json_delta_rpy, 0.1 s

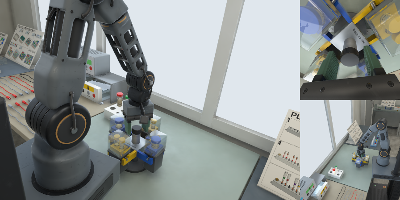R 334 -74 156, 0 0 -100, -75 66 0, 55. Base. Camera -266 -369 591, 83 35 -43, 43 -90 9

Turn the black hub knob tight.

{"arm": {"position": {"x": -0.8, "y": -0.1, "z": 17.7}}}
